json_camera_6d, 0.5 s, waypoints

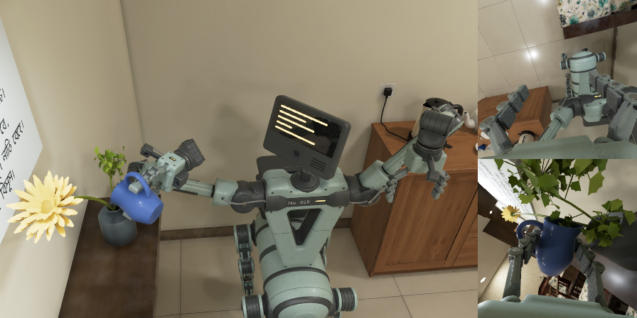R -230 90 962, -43 43 -79, -30 76 57, 69. L 468 107 1185, 0 79 61, -100 6 -8, 116. Camera 2049, 0 -79 -61
{"right": {"position": [-0.230, 0.090, 0.962], "rotation": [-0.851, -0.485, 0.201, -0.298, 0.762, 0.575], "gripper": 0.069}, "left": {"position": [0.468, 0.107, 1.185], "rotation": [0.098, 0.609, -0.787, -0.995, 0.059, -0.078], "gripper": 0.116}}

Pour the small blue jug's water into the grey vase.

{"right": {"position": [-0.231, 0.089, 0.963], "rotation": [-0.859, -0.459, 0.226, -0.267, 0.779, 0.567], "gripper": 0.055}, "left": {"position": [0.469, 0.107, 1.185], "rotation": [0.098, 0.608, -0.788, -0.995, 0.058, -0.079], "gripper": 0.116}}
